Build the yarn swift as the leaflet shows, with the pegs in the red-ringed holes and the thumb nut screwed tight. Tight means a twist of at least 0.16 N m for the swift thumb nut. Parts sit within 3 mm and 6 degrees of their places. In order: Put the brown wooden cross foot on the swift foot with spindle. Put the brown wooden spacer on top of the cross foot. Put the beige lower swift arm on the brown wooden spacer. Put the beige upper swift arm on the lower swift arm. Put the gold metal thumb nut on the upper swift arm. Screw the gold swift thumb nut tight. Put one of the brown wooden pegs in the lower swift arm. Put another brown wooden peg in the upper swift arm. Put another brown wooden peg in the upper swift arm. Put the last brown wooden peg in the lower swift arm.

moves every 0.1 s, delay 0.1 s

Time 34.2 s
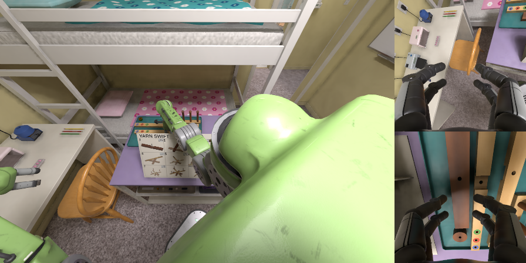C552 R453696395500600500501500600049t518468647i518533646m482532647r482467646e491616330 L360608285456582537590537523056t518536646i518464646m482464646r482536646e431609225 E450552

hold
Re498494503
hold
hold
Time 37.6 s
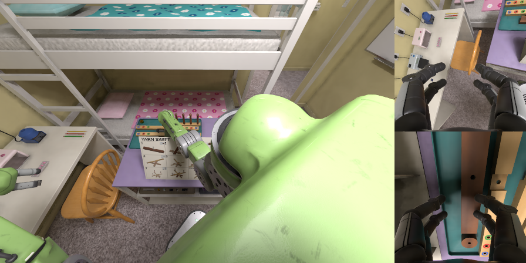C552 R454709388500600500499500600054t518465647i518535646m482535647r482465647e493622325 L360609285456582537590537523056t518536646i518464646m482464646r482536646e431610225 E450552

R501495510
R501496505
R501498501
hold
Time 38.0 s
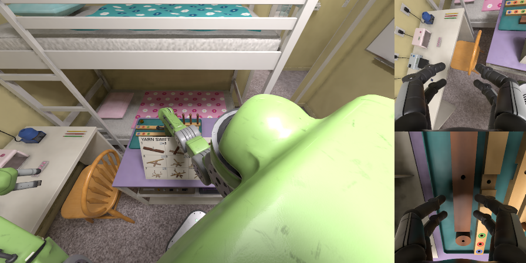C552 R454708392500600500499500600054t518465647i518535646m482534647r482465647e491619329 L360609285456582537590537523056t518536646i518464646m482464646r482536646e431610225 E450552

hold
hold
hold
R500502501500501501500t500502500i500497500m500497500r500503500
R499506502501502501500t500510498i500486497m500485497r500515497
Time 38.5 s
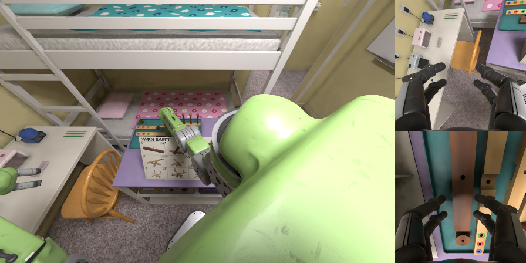C552 R454708392500600500500500600053t518465647i518534646m482534647r482465647e491619330 L360609285456582537590537523056t518536646i518464646m482464646r482536646e431610225 E450552

R500510502501502500500t500503500i500496500m500496500r500504500
R500512500t500499501i500502501m500503501r500498501
R500511500t500496501m500507501
R501509498
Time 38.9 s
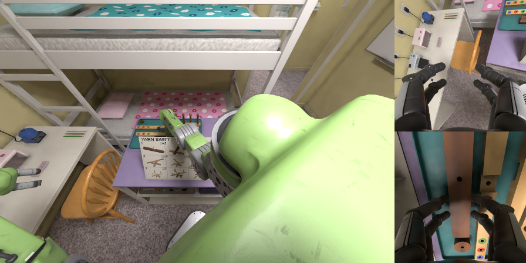C552 R453713393500600500502500600047t518468647i518531647m482531647r482469647e490618333 L360609285456582537590537523056t518536646i518464646m482464646r482536646e431610225 E450552

R501504498
hold
hold
Ri500501500
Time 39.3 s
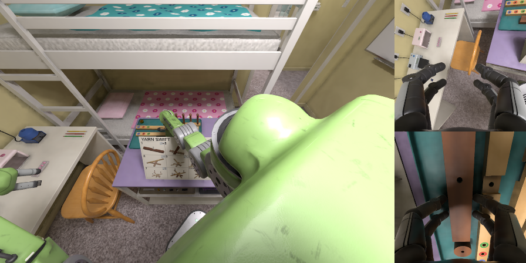C552 R453715393500600500502500600048t518467647i518532647m482532646r482468647e489618333 L360609285456582537590537523056t518536646i518464646m482464646r482536646e431610225 E450552

Rt500503500i500497500m500498500r500503500
Rt500505500i500495500m500495500r500506500
Rt500505500i500495500
Rt500505500i500495500m500495500r500504500
Rt500506499i500491498m500492499r500510498
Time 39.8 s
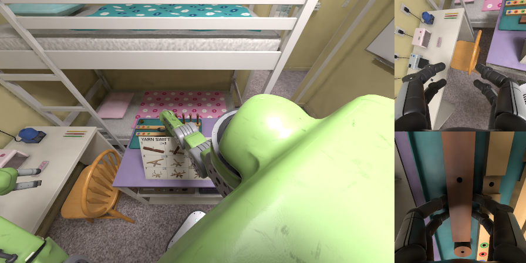C552 R453715393500600500502500600040t518472647i518528647m482528647r482472647e489618333 L360609285456582537590537523056t518536646i518464646m482464646r482536646e431610225 E450552

Rt500519493i500473490m500474491r500528489
Rt500530487i500458480m500460481r500542479
Rt500527488i500460481m500462482r500539481
Rt500525490i500462483m500464484r500536484
Rt500523491i500464484m500465485r500534485
R500497499i500465485m500466486
R500493499r500534486
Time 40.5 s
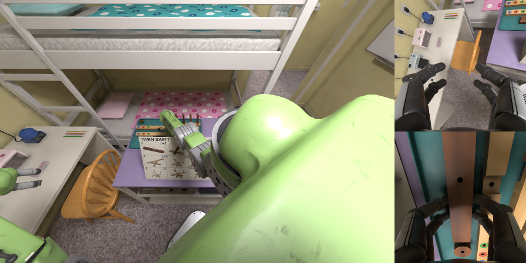C552 R453715393500600500502500600038t518474646i518528646m482528646r482474646e489618333 L360609285456582537590537523056t518536646i518464646m482464646r482536646e431610225 E450552

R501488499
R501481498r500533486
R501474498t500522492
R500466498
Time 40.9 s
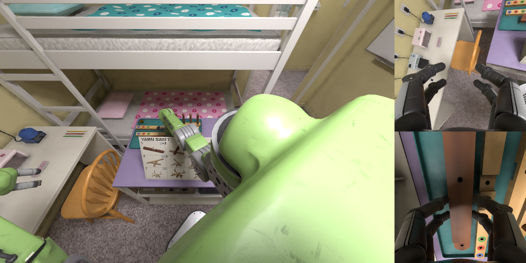C552 R454708393500600501502499600038t518474646i518528646m482528646r482474646e491618330 L360609285456582537590537523056t518536646i518464646m482464646r482536646e431610225 E450552

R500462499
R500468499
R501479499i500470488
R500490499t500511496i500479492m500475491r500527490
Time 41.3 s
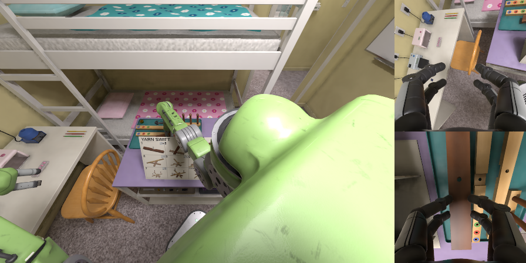C552 R453695393500600501502499600026t518480645i518522645m482527646r482473646e492616328 L360609285456582537590537523056t518536646i518464646m482464646r482536646e431610225 E450552

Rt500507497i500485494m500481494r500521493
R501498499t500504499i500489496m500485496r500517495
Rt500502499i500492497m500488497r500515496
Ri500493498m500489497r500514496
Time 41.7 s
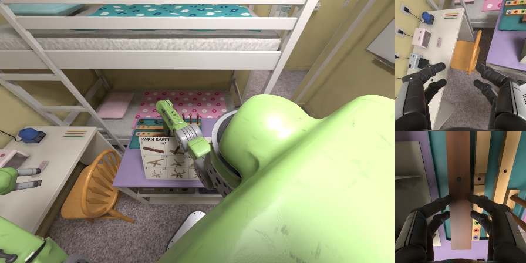C552 R454695393500600500502500600026t518479645i518522645m482527646r482472646e492615328 L360609285456582537590537523056t518536646i518464646m482464646r482536646e431610225 E450552

Rt500502500i500494499m500490498r500513497
Rt500502499i500493498m500489497
Rt500488500i500512500
Rt500488501i500513501
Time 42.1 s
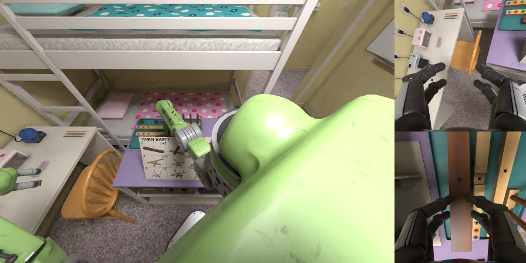C552 R454695393500600500502500600021t518480644i518517644m482528646r482472646e492615328 L360609285456582537590537523056t518536646i518464646m482464646r482536646e431610225 E450552

Ri500514501
Ri500508500
hold
Ri500503500
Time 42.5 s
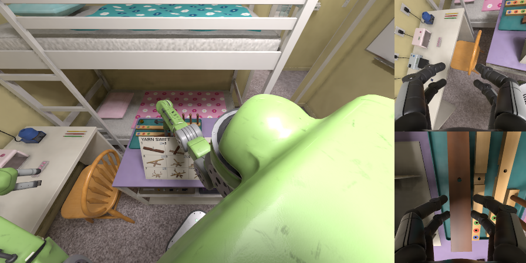C552 R454695393500600500502500600048t518469645i518533645m482528646r482472646e492615328 L360609285456582537590537523056t518536646i518464646m482464646r482536646e431610225 E450552

hold
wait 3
R500504497
R500510496
R500516495
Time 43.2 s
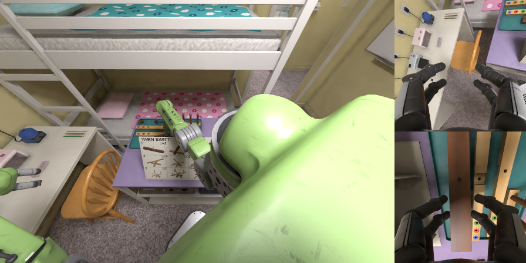C552 R453696393500600500502500600049t518469645i518534645m482528646r482472646e492616328 L360609285456582537590537523056t518536646i518464646m482464646r482536646e431610225 E450552

R501520496
R501523497
R501523498
R500521498
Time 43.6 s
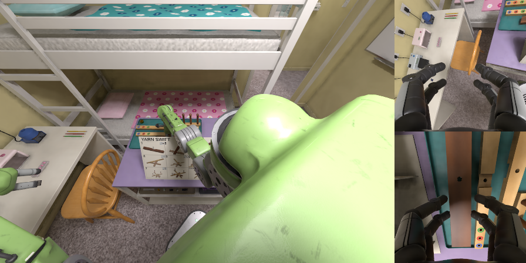C552 R453705392500600500502500600050t518469645i518534645m482528646r482472646e491618329 L360609285456582537590537523056t518536646i518464646m482464646r482536646e431610225 E450552

R501518499
R501513499
R501509499
R500504498
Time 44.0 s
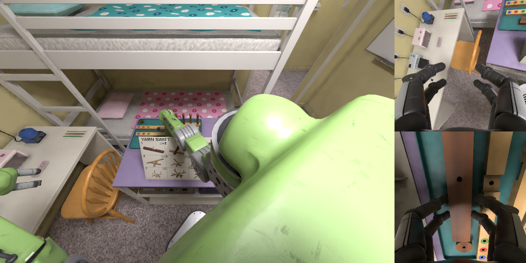C552 R454713392500600500502500600050t518469645i518534645m482528646r482472646e490619331 L360609285456582537590537523056t518536646i518464646m482464646r482536646e431610225 E450552

hold
hold
hold
hold
R501499499m500491498r500510498
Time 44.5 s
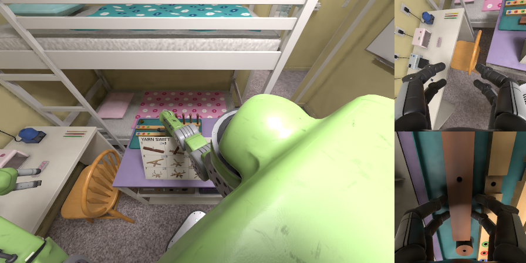C552 R453714392500600500502500600050t518469645i518534645m482528646r482472646e490619331 L360609285456582537590537523056t518536646i518464646m482464646r482536646e431610225 E450552

Rm500497499r500503499
Rm500501500r500499500
Rt500498500i500502500m500501500r500499500
Rt500499500i500501500m500501500r500499500
Ri500499500
Ri500497500
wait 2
R500500498
R500502498
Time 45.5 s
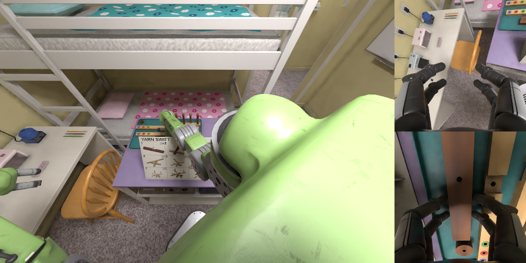C552 R453714392500600500502500600049t518468645i518533645m482530646r482470647e490619331 L360609285456582537590537523056t518536646i518464646m482464646r482536646e431610225 E450552

R500503499
R501503499
hold
hold
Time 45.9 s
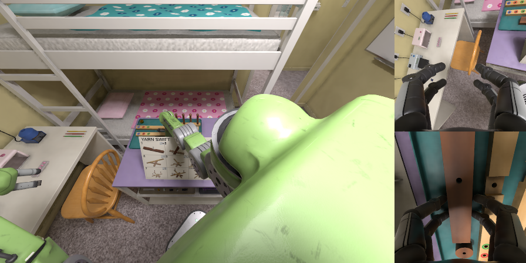C552 R453716392500600500502500600049t518468645i518533645m482530646r482470647e489619332 L360609285456582537590537523056t518536646i518464646m482464646r482536646e431610225 E450552

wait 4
R500498498
hold
hold
hold
Rt500503501i500497501m500495500r500505500
hold
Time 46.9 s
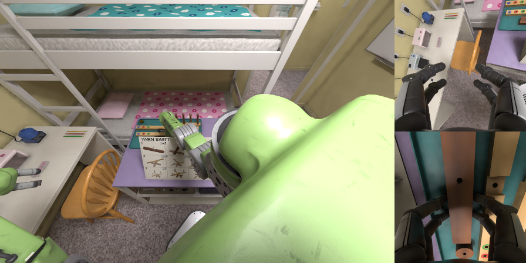C552 R453716392500600500502500600048t518468645i518532645m482530646r482470647e489619332 L360609285456582537590537523056t518536646i518464646m482464646r482536646e431610225 E450552

Rt500503501i500497501m500501500r500501500
Rt500504501i500496501m500501500r500499500
Rt500504500
Rt500505499i500493499m500491499r500509498
Rt500518493i500474491m500473491r500528490
R501499499t500529487i500459480m500459481r500541480
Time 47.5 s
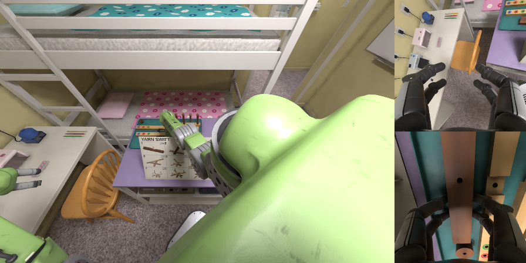C552 R453716392500600500502500600041t518472647i518529647m482529647r482472647e489619332 L360609285456582537590537523056t518536646i518464646m482464646r482536646e431610225 E450552

Rt500530487i500458480m500458480r500541480
Rt500527488i500460481m500460481r500539481
Rt500526489i500462483m500461482r500537483
Rt500525490i500463484m500462484r500536484
Ri500463483
hold
R501496499
R501491498t500524490i500463484m500463484r500535485
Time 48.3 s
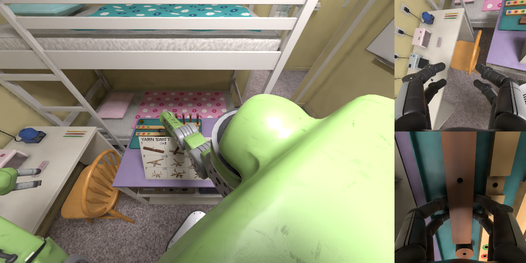C552 R453716392500600500502500600037t518474646i518528646m482528646r482474646e489619332 L360609285456582537590537523056t518536646i518464646m482464646r482536646e431610225 E450552

R501484498
R500477498m500464484e503501495
R500470499m500463484
R501463498t500525490
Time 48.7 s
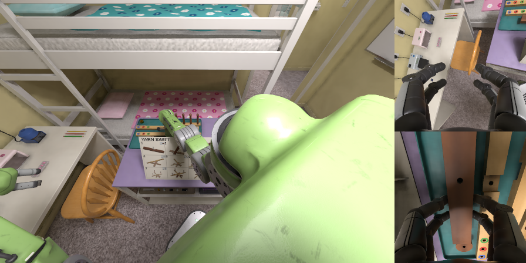C552 R453709392500600501502499600037t518474646i518528646m482528646r482474646e492619328 L360609285456582537590537523056t518536646i518464646m482464646r482536646e431610225 E450552

R501465498499500500500
R500473499
R500484499
hold
